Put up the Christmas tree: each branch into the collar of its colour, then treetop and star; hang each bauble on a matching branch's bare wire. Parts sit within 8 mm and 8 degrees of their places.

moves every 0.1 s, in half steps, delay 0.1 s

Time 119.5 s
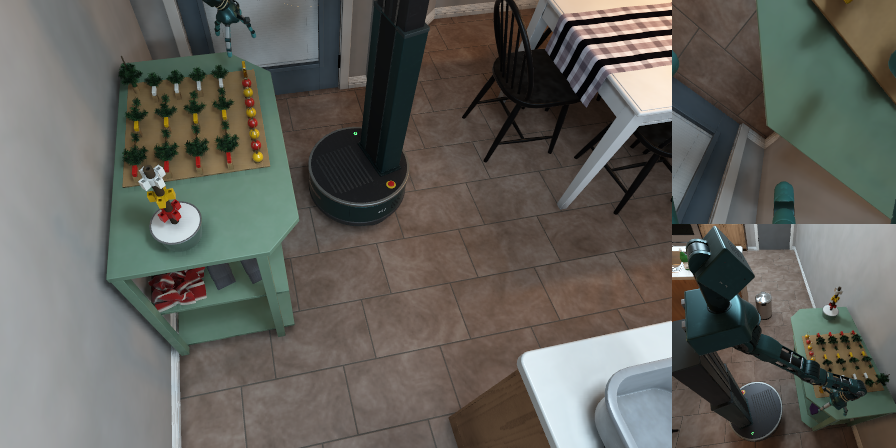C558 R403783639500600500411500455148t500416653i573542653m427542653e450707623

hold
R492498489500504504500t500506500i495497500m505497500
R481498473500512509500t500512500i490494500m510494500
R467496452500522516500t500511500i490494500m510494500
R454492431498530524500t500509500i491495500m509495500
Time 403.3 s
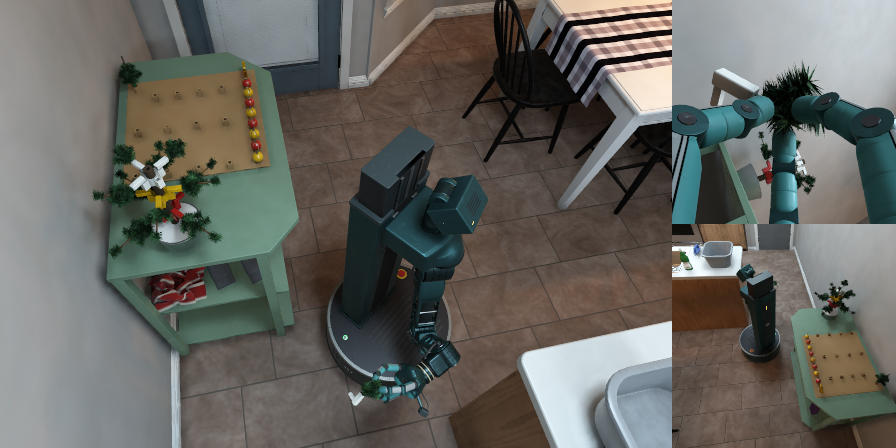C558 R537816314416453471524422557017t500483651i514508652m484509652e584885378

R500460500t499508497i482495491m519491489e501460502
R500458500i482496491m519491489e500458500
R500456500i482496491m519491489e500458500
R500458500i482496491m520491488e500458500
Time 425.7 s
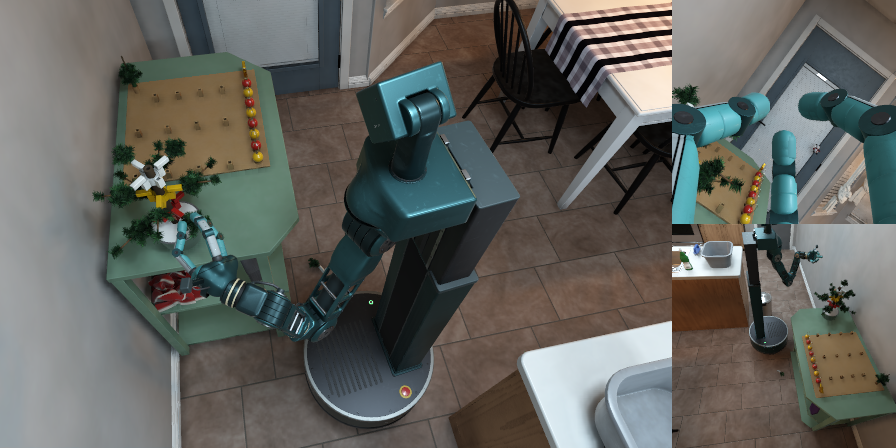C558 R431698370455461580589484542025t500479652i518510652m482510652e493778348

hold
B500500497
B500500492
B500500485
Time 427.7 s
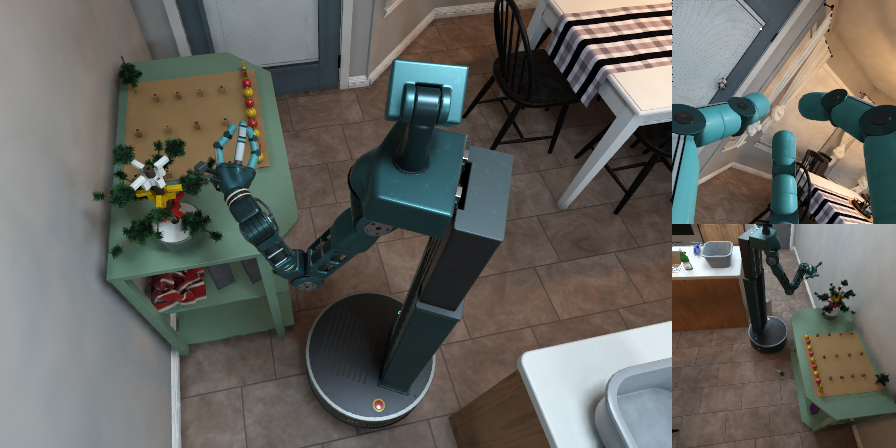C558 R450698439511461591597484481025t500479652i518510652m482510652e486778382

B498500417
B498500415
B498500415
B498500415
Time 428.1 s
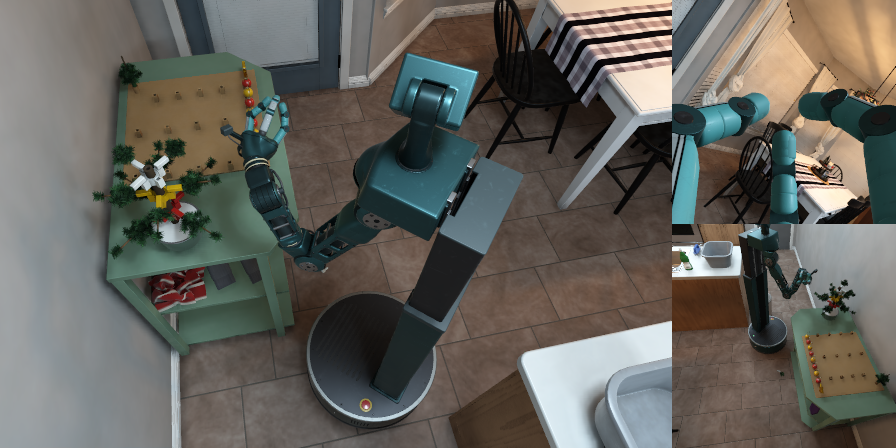C558 R469698461535461585589484457025t500479652i518510652m482510652e489778396

B498500414
B498500415
B498500417
B498500418
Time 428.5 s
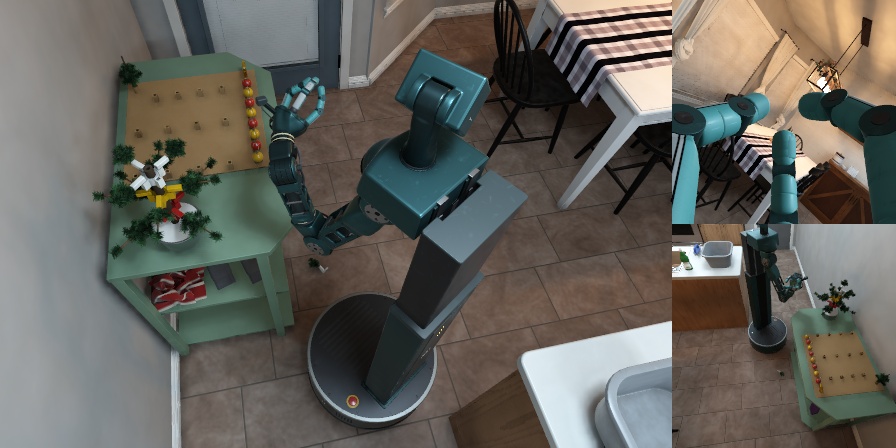C558 R493698478555461574574484435025t500479652i518510652m482510652e496778410

B498500420
B498500423
B498500425
B498500428
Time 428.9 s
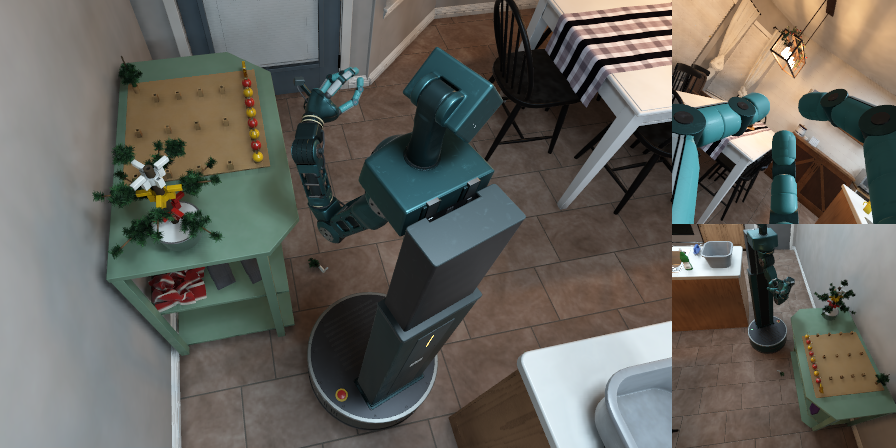C558 R519698487571461558557484419025t500479652i518510652m482510652e506778420

B498500431
R498500499 B498500436
B499500440
B499500444
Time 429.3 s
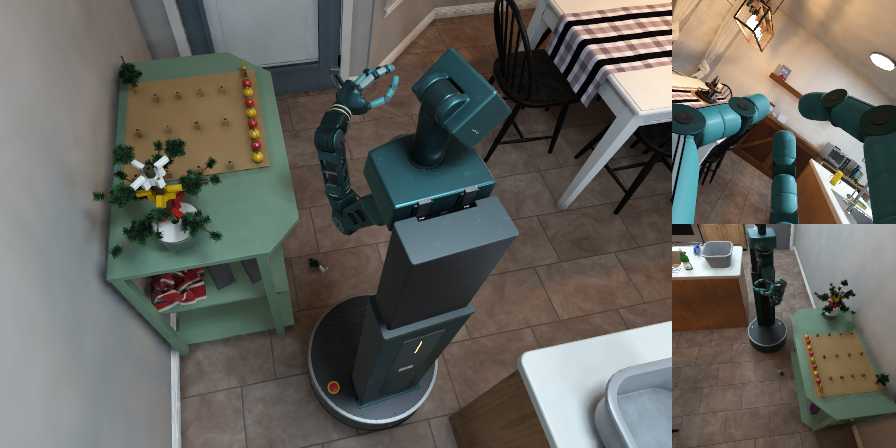C558 R542698490582461542539484409025t500479652i518510652m482510652e516778427

B499500449
B498500454
B499500459
B499500464
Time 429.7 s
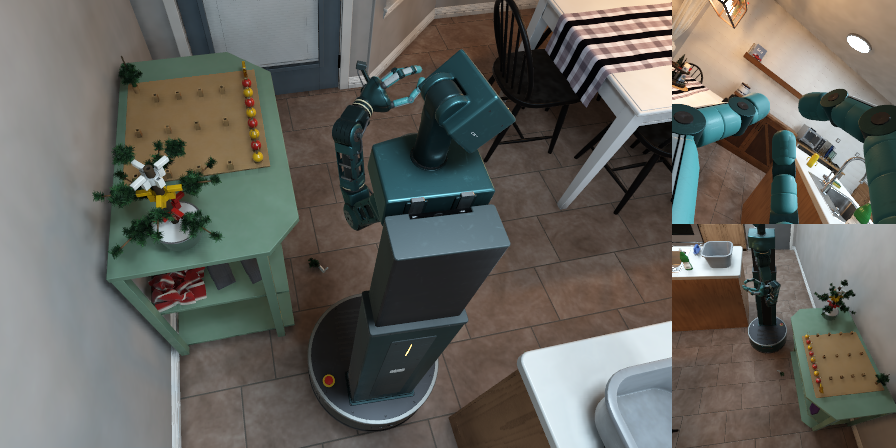C558 R559698489587461529525484405025t500479652i518510652m482510652e525778431

R498500499 B499500470
R498500499500498500500 B499500476
R498500500 B500500481
B500500487
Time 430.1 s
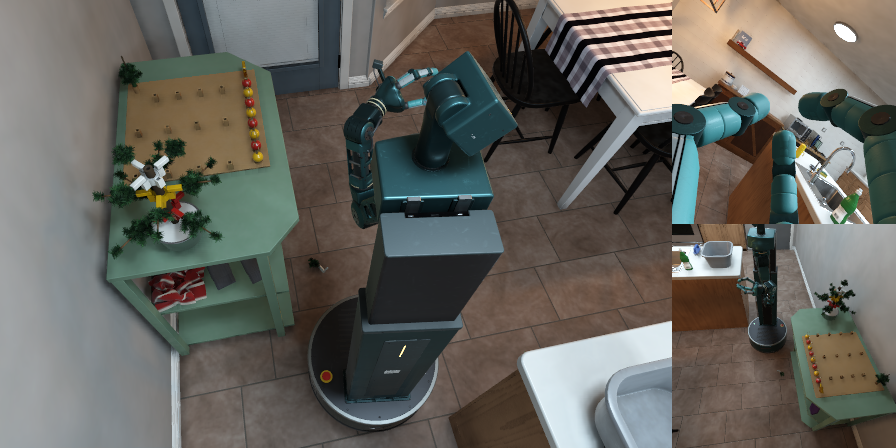C558 R569698487589461522517484403025t500479652i518510652m482510652e530778433

B500500493
B503500495
B514500489
B529500479
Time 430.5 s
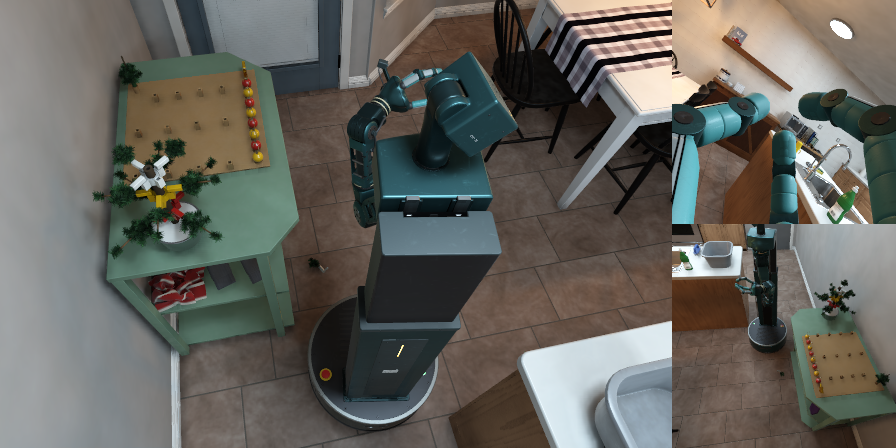C558 R571698487590461520515484402025t500479652i518510652m482510652e532778434

B543499469
B551498461
B554498459
B550499464
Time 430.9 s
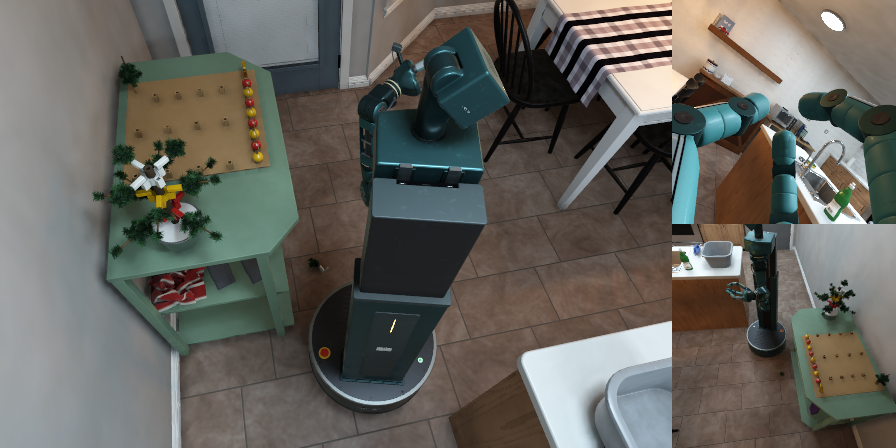C558 R583698504592461511505483401025t500479652i518510652m482510652e537778451

B541499471
B527500479
hold
hold
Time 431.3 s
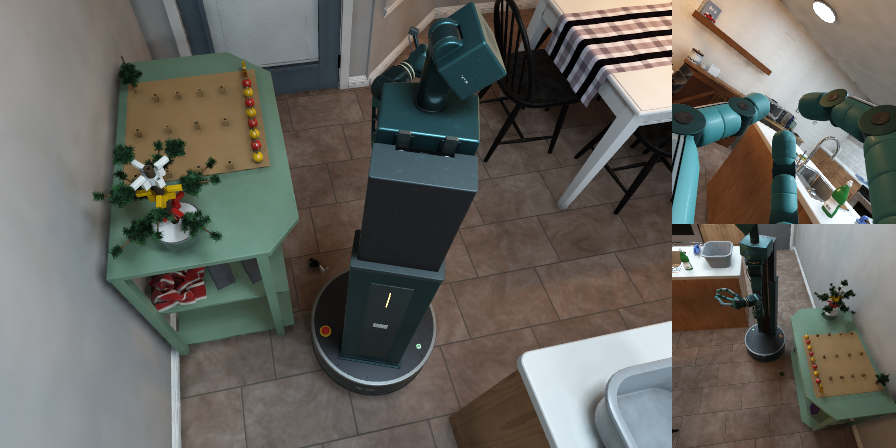C558 R594698517592461504497483401025t500479652i518510652m482510652e545778470

hold
hold
hold
hold
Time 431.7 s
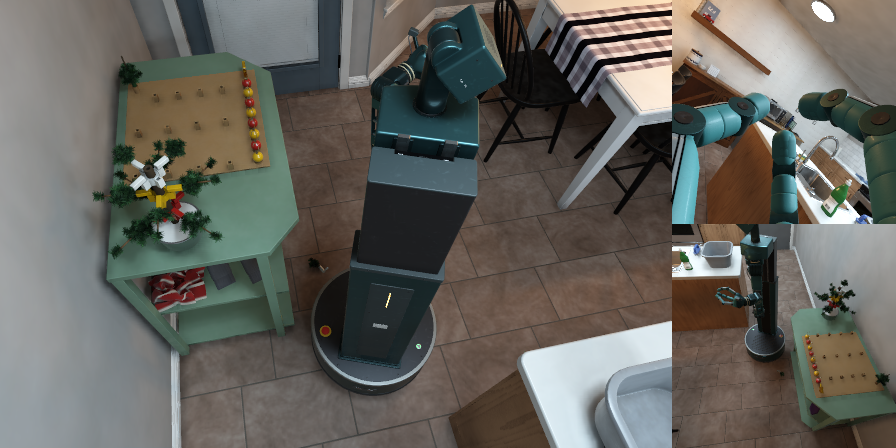C558 R593698515592461504497484401025t500479652i518510652m482510652e545778470

hold
hold
hold
hold
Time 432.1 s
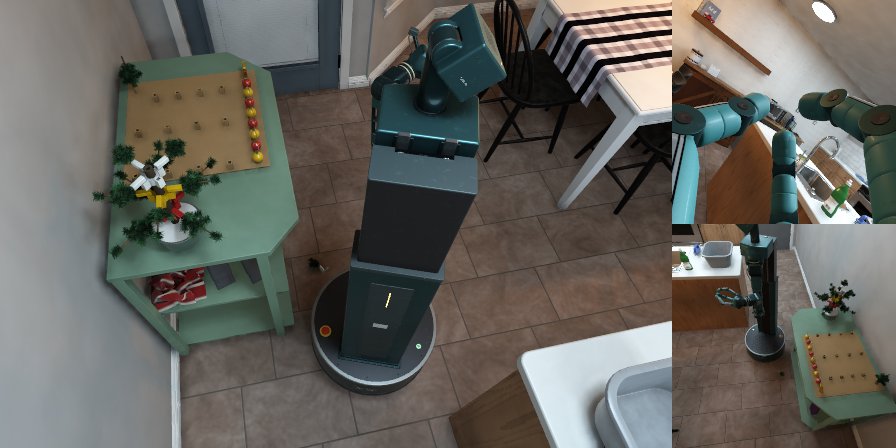C558 R593698515592461504497484401025t500479652i518510652m482510652e545778470

E501500
E511500
E531500
E557501
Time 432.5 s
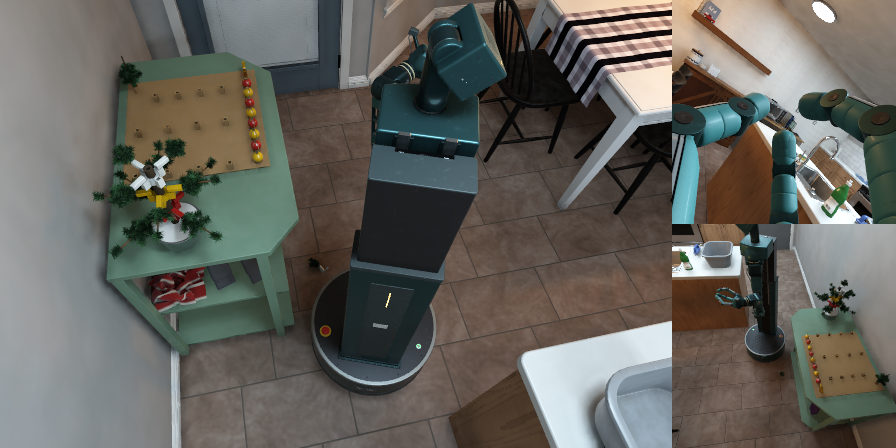C558 R593698516592461504497484401025t500479652i518510652m482510652e545778470

E584501
E609502
E632502
E650503
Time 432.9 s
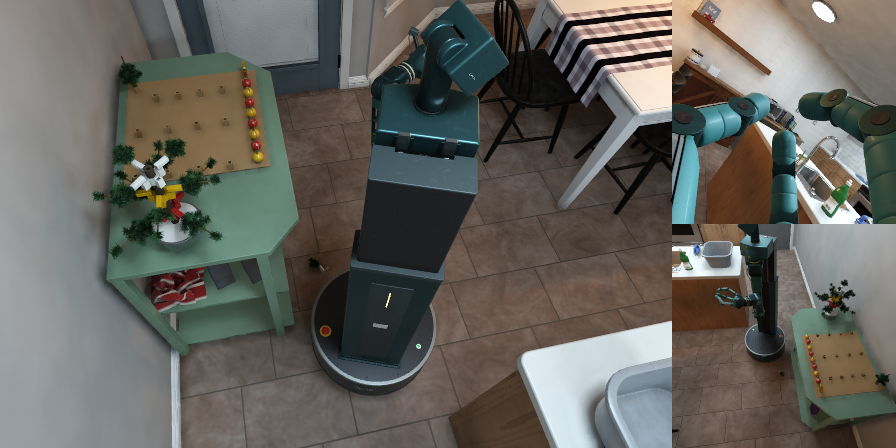C558 R593698516592461504497484401025t500479652i518510652m482510652e545778470

E663503
E672503
E674503
E671502
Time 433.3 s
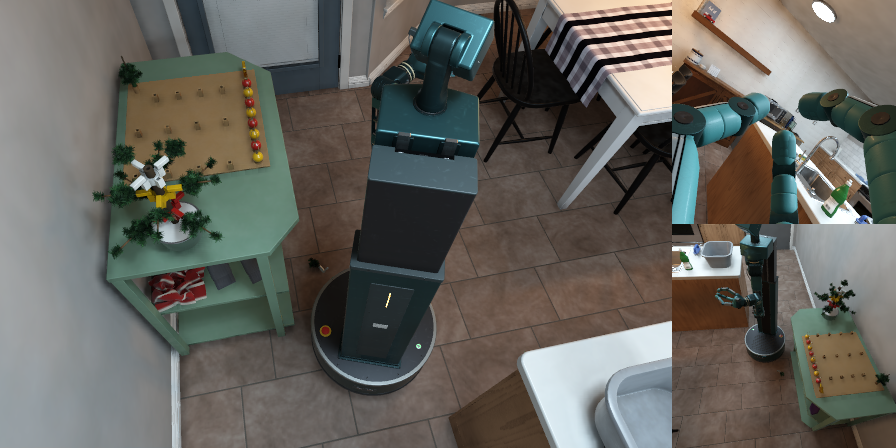C558 R593698516592461504497484401025t500479652i518510652m482510652e545778470

E663502
E649502
E631502
E608502
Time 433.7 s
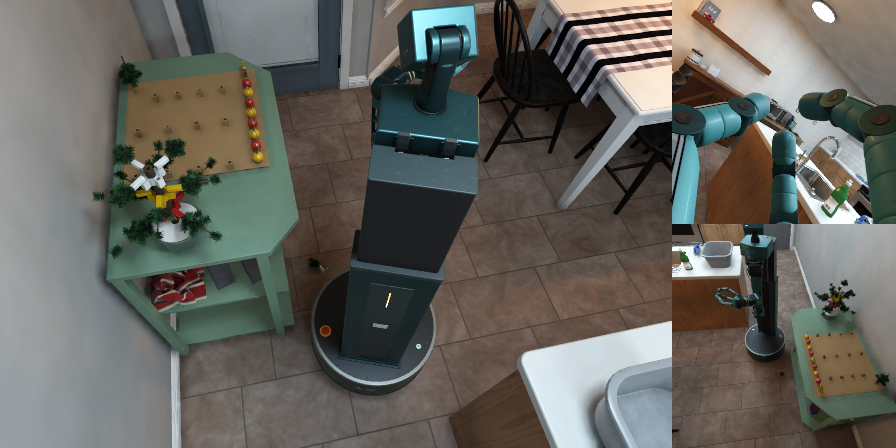C558 R593698516592461504497484401025t500479652i518510652m482510652e545778470

E582502
E553501
hold
hold
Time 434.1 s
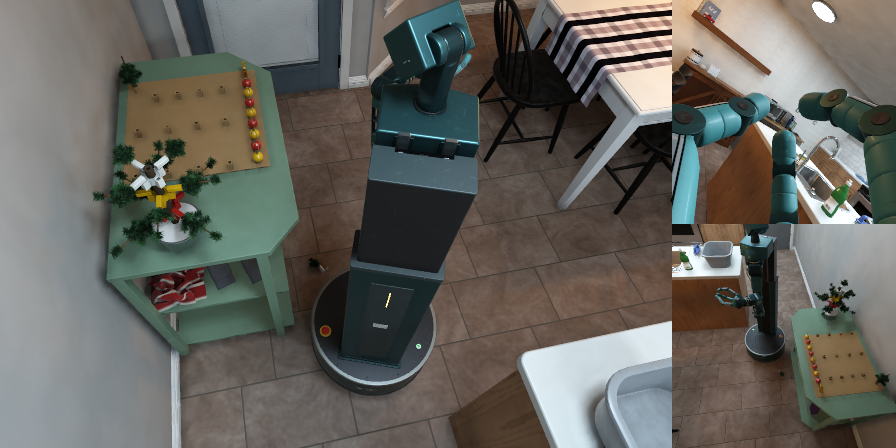C558 R593698516592461504497484401025t500479652i518510652m482510652e545778470

hold
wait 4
R500502500
R500508500e500508500
R500518500e499518502
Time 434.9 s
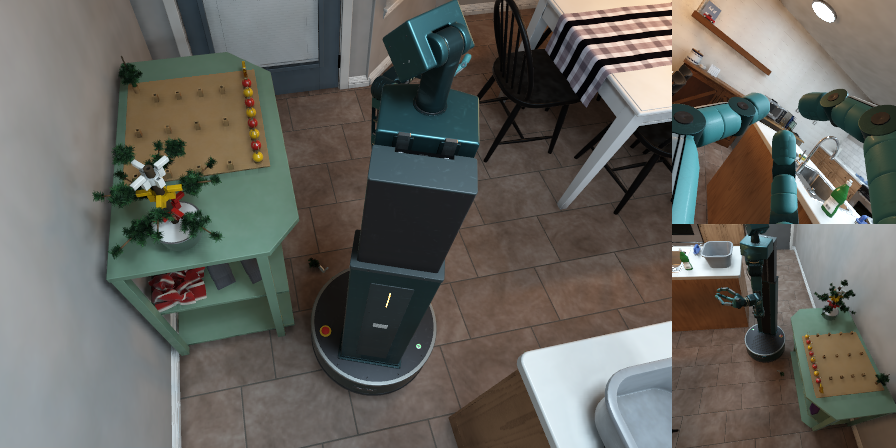C558 R593698516592461504497484401025t500479652i518510652m482510652e545778470

R500526500e499528502
R500534500e499534502
R500542500e501542498
R500550500e502546494
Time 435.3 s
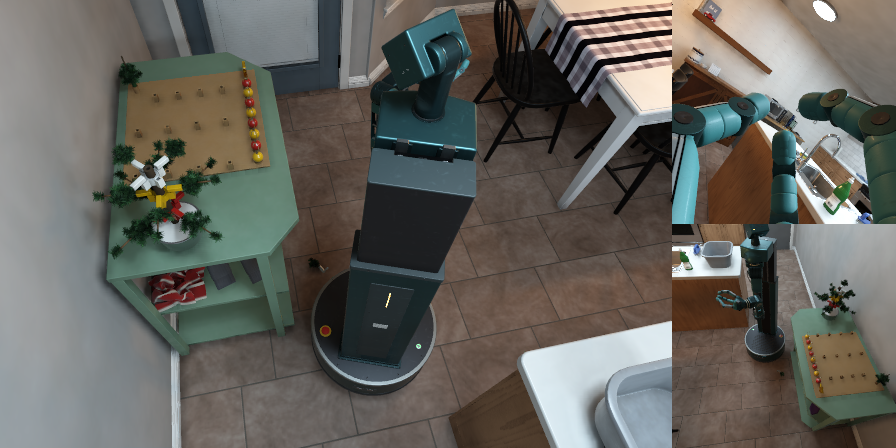C558 R593704516592461504497484401025t500479652i518510652m482510652e545784470

R500552500e503548490
R500546500e502544494
R500540500e500540500
R500540500e500540500
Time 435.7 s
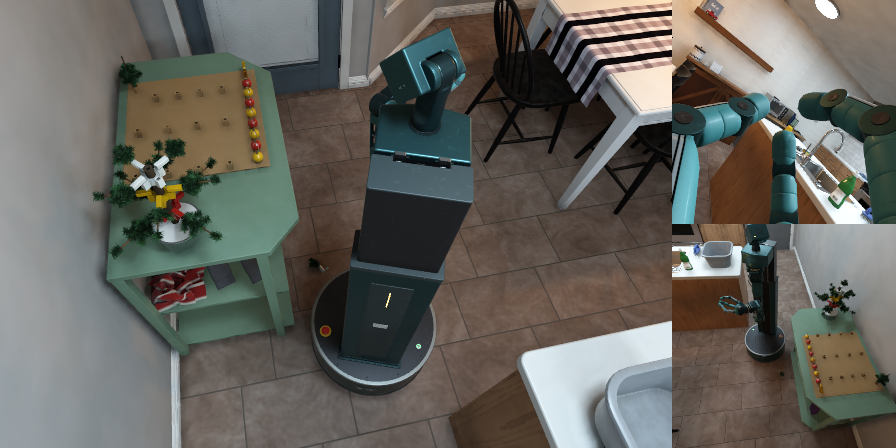C558 R593715516592461504497484401025t500479652i518510652m482510652e545794468

R500538500e500538503
R500540500e499540502
R500542500e500542500
R500540500e499542502
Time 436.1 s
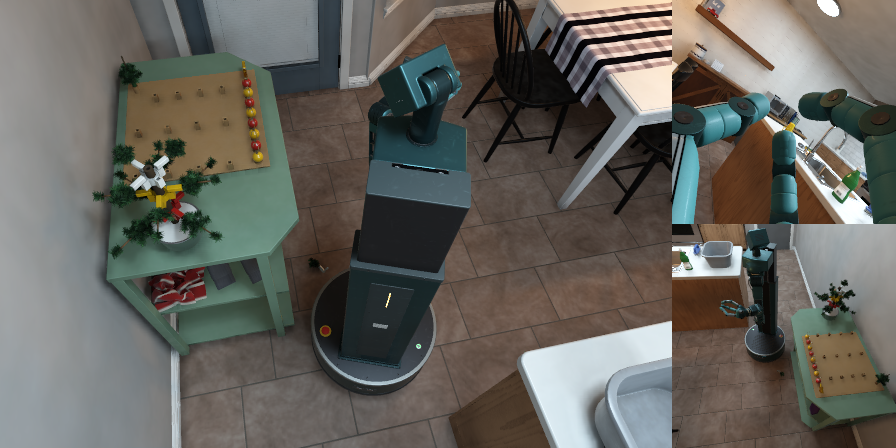C558 R593724516592461504497484401025t500479652i518510652m482510652e545803468

R500540500e499540502
R500540500e499540502
R500542500e500542500
R500542500e500542500
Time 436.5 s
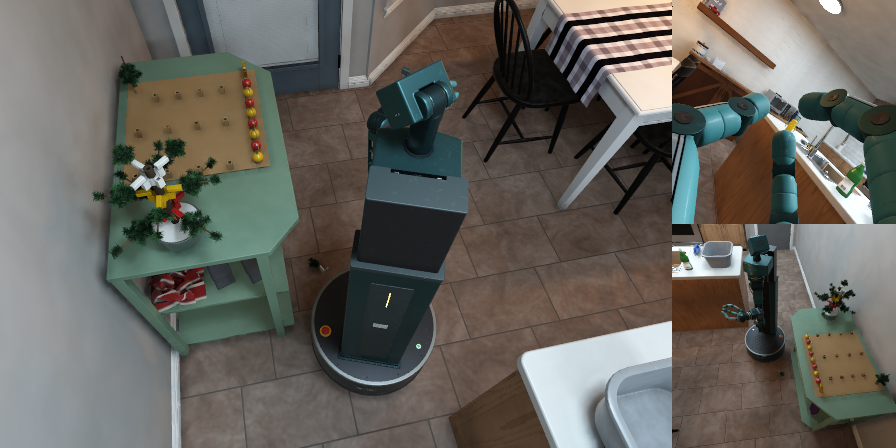C558 R593733516592461504497484401025t500479652i518510652m482510652e545812468

R500540500e499540502
R500540500e499540502
R500540500e500540500
R500540500e500540500
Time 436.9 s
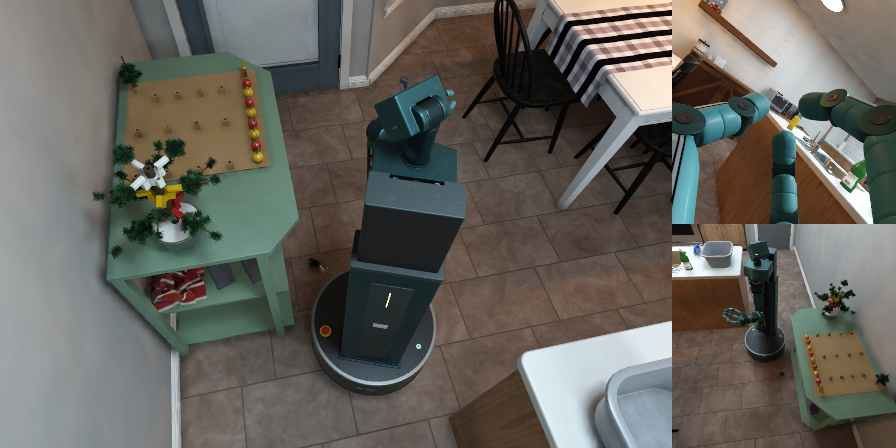C558 R593742516592461504497484401025t500479652i518510652m482510652e545821469

R500538500e499540502
R500540500e499540502
R500542500e500542500
R500542500e500542500
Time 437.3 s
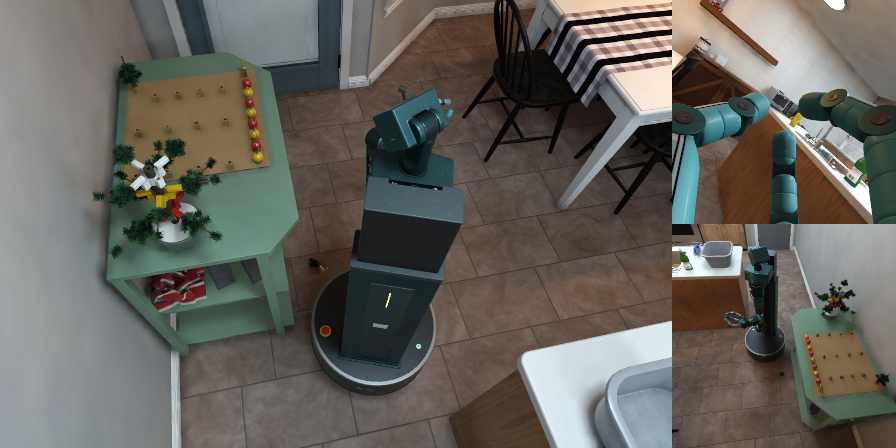C558 R593751516592461504497484401025t500479652i518510652m482510652e545830469

R500542500e500542500
R500538500e499540504
R500532500e497536510
R500522500e499528512
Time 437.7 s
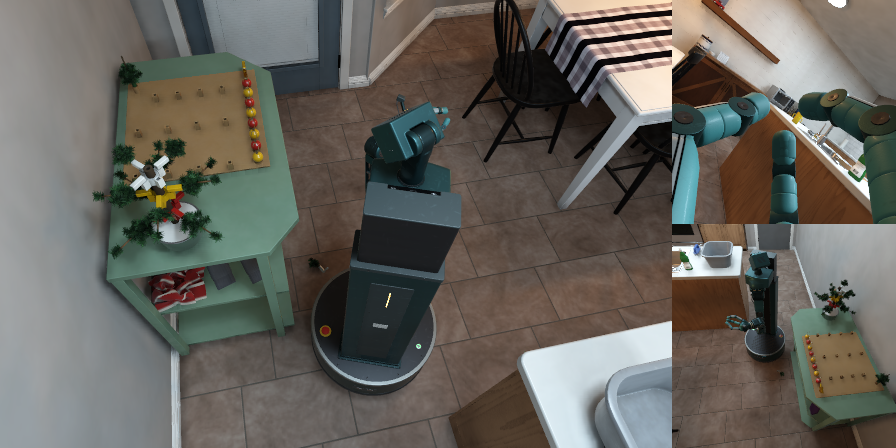C558 R593760516592461504497484401025t500479652i518510652m482510652e545839469

R500512500e499516504
Re500504500
R501502498
hold
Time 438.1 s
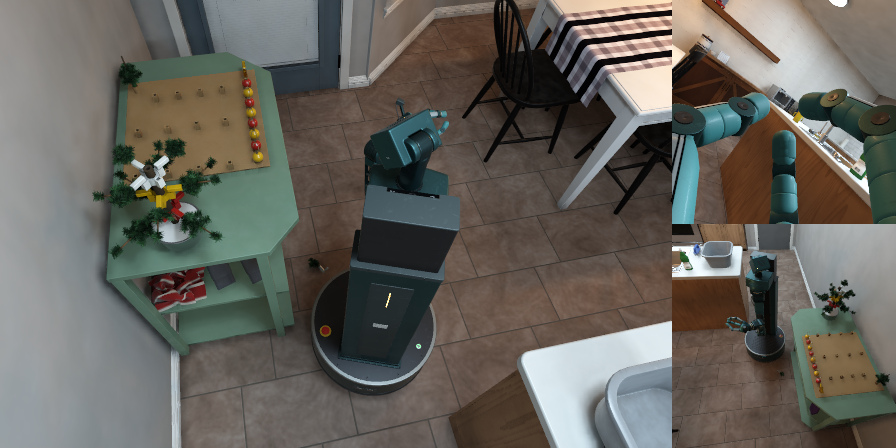C558 R593763516592461504497484401025t500479652i518510652m482510652e545843471

hold
hold
R500504500
R500512500e500512500
R500520500e500522503
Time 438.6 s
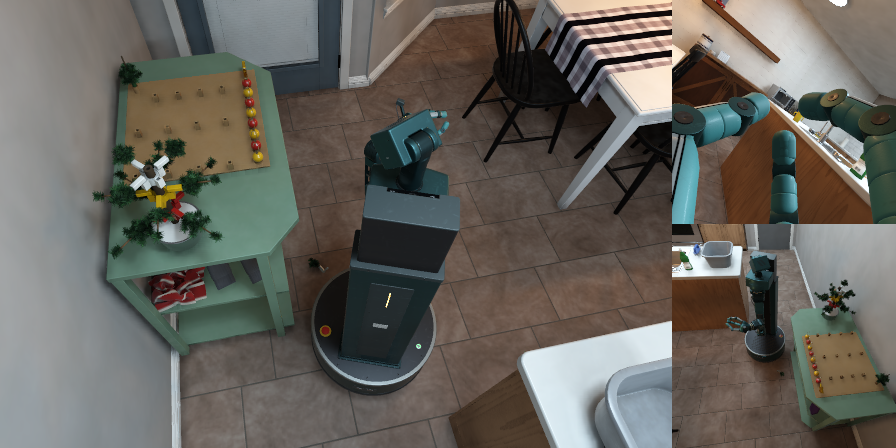C558 R593763516592461504497484401025t500479652i518510652m482510652e545843470

R499528502e500528503
R500536500e500534500
R500544500e501542496
R500550500e503546490
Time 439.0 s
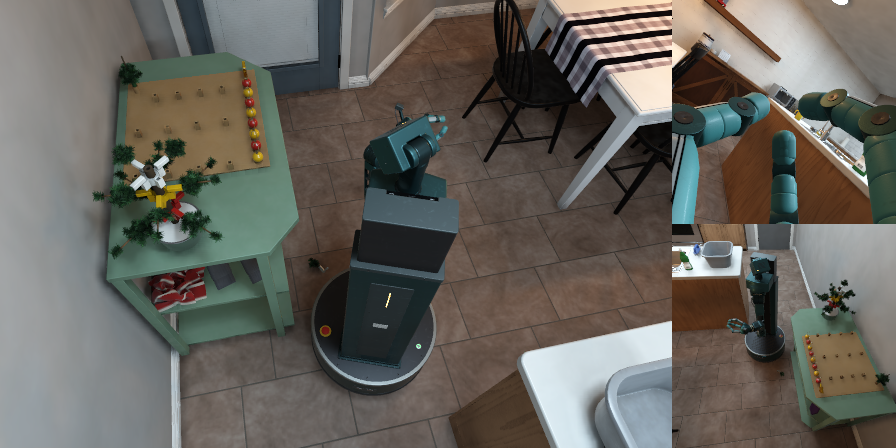C558 R593769516592461504497484401025t500479652i518510652m482510652e545849470

R500546500e502544494
R500542500e501542498
R500542500e500542500
R500542500e500542500
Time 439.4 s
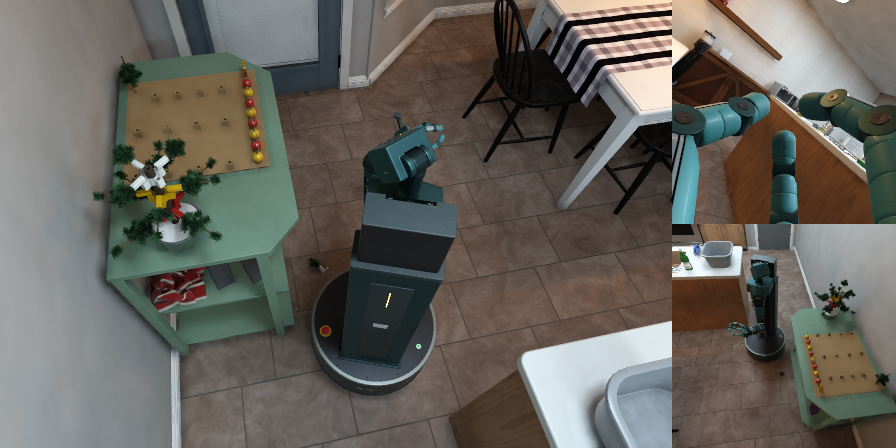C558 R593780516592461504497484401025t500479652i518510652m482510652e545859469

R500540500e500542500
R500538500e500540503
R500540500e500540500
R500540500e500540500
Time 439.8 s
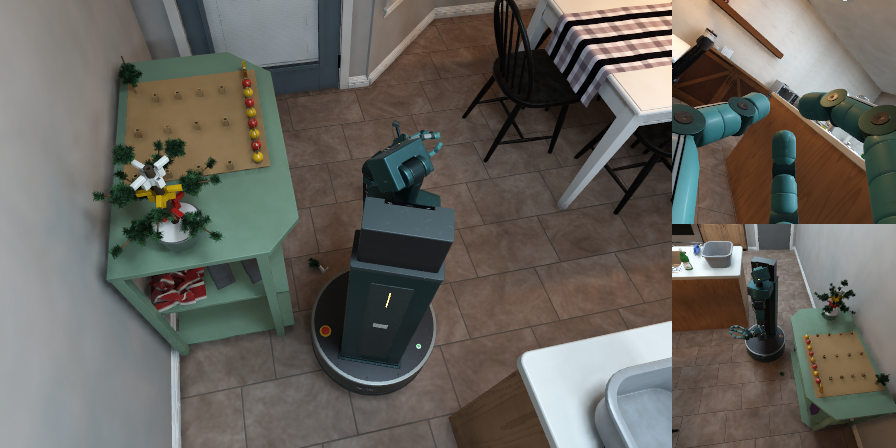C558 R593789516592461504497484401025t500479652i518510652m482510652e545868469

R500542500e501542498
R500540500e500540500
R500538500e500538503
R500540500e500540500
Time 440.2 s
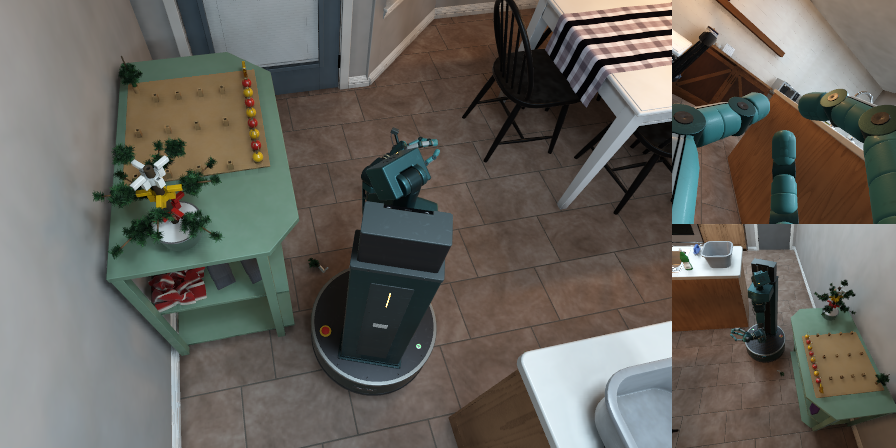C558 R593798516592461504497484401025t500479652i518510652m482510652e545877468

R500540500e500540500
R500540500e500540500
R500540500e500540500
R500540500e500540500
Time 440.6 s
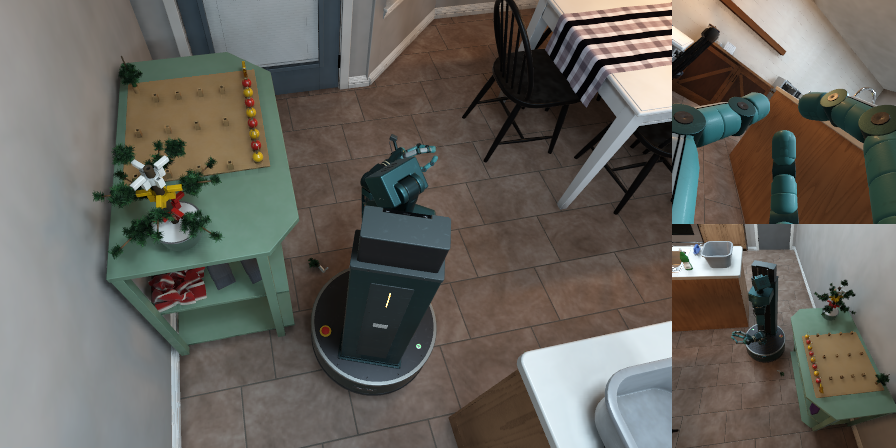C558 R593806516592461504497484401025t500479652i518510652m482510652e545886469

R500540500e500540500
R500540500e500540500
R500540500e500540500
R500538500e500540503
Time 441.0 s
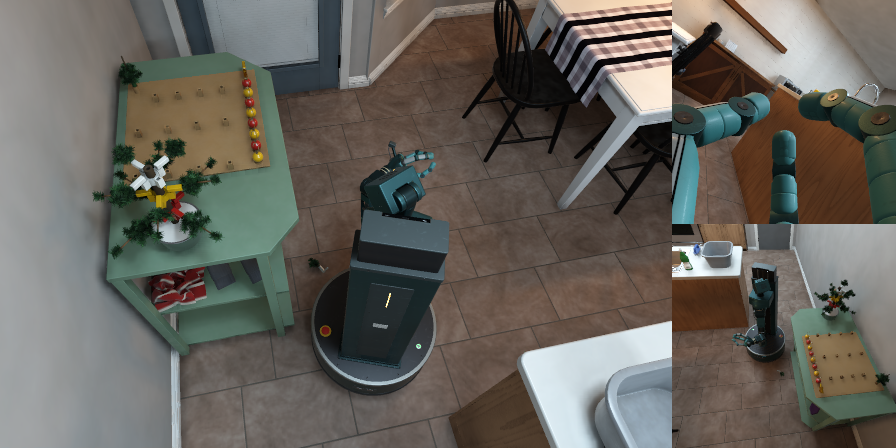C558 R593815516592461504497484401025t500479652i518510652m482510652e545894468

R500538500e500540503
R500538500e500540503
R500534500e500538507
R500526500e499532512
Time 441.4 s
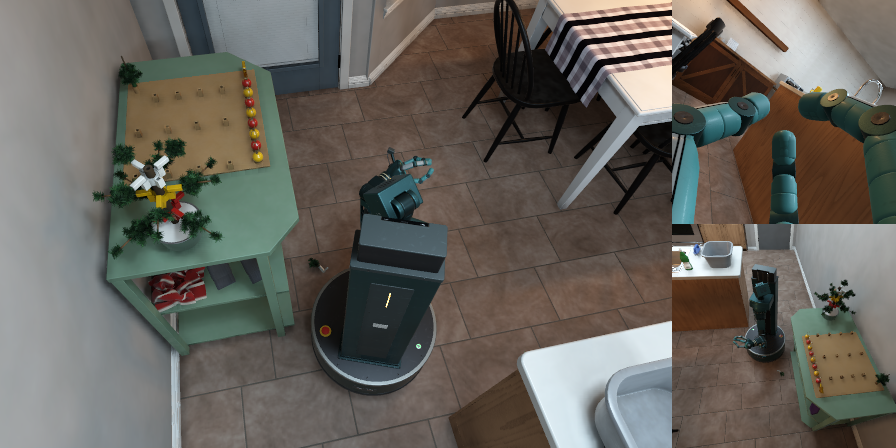C558 R593824516592461504497484401025t500479652i518510652m482510652e545903469

R500518500e500520507
Re500510500
hold
hold
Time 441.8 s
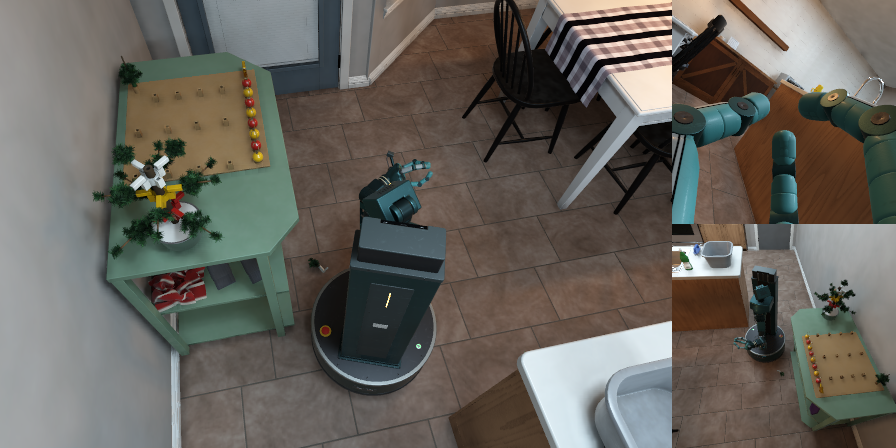C558 R593828516592461504497484401025t500479652i518510652m482510652e545908471

hold
R495520506486500499500
R491538513470500498500
R483556520455498494500
R478570523441496492500
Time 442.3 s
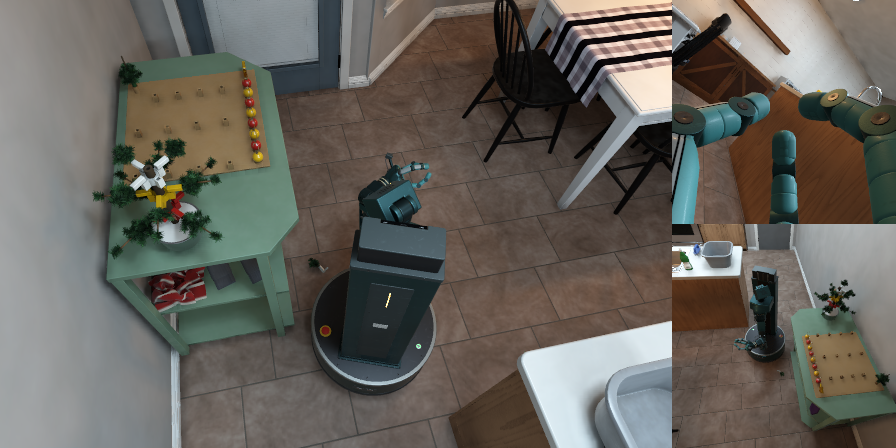C558 R592832517592461508497473404025t500479652i518510652m482510652e545909468

R475578524434492489500
R475580524434490489500
R475580524435490487500
R473580523436488486500
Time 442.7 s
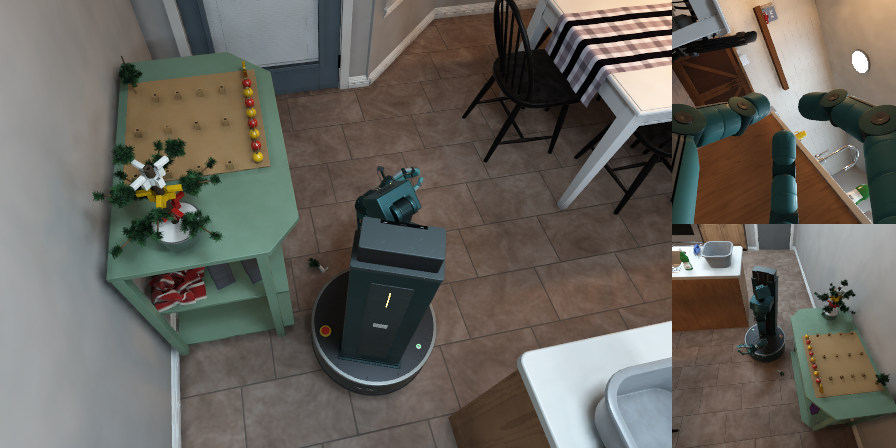C558 R587848523587463531497432426025t500479652i518510652m482510652e545913458

R473580520437484484500
R471580519436480483500
R470580518439478482500
R468582516440476481500
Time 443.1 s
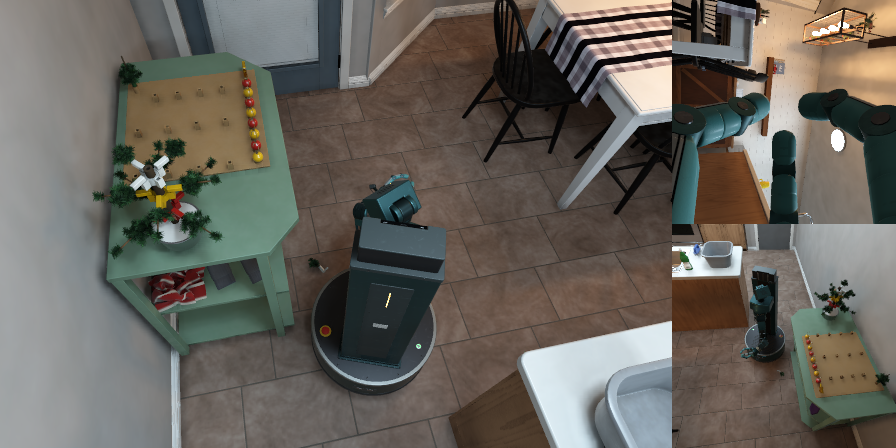C558 R580866528578473557493406466025t500479652i518510652m482510652e547916449

R468584514440474481500
R466584512443472480500
R465584511444468481500
R462584507444466481500
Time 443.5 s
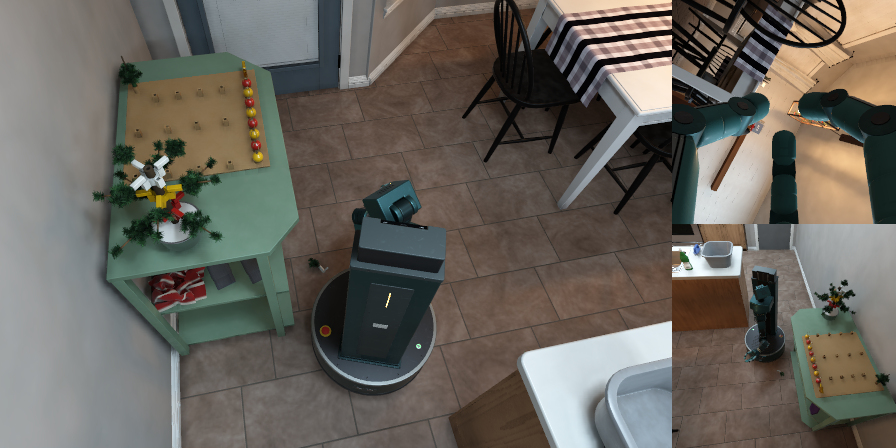C558 R572885532562493578480402507025t500479652i518510652m482510652e549917443

R462584504444464481500
R461584506447462481500
R460584503449460482500
R460584500450458483500
